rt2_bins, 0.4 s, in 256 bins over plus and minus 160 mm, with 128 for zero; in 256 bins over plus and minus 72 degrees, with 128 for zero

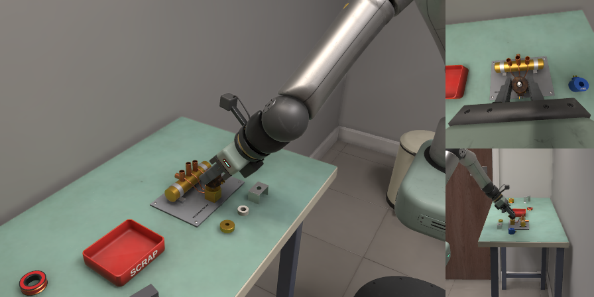R 451 460 68, 67 0 -74, 0 -100 0, 33. Camera 38 1046 560, 47 -71 -52, -83 -55 0

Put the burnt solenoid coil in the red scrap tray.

0 130 141 162 128 128 133 191
